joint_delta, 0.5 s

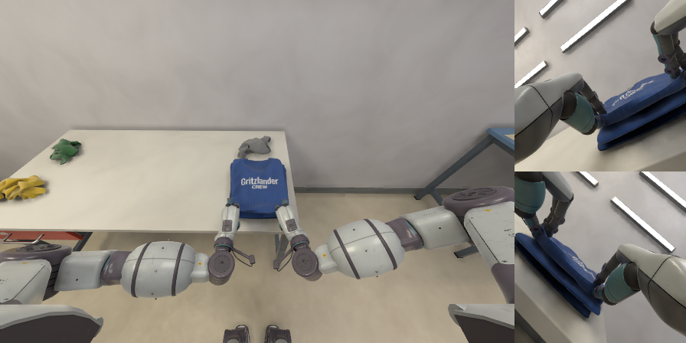R joints 67 46 -125 124 -51 -87 106, 489 -104 877, 74 1 -67, 64 28 72, 0, tips 24 46 153, 32 65 156, 4 61 154. L joints 42 46 -96 123 -55 -86 104, 490 94 880, 75 0 -67, -67 -1 -75, 1, tips 16 -46 153, 30 -65 155, 5 -69 156. Torso joints 564. Base. Head 0 48. Camera 113 0 1543, 67 0 -74, 0 -100 0

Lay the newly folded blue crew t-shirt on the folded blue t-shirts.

R451504525489456496489500t502536484i496473487m503490494 L483499489491465489515499t510463484i499523489m501515493 B500500500
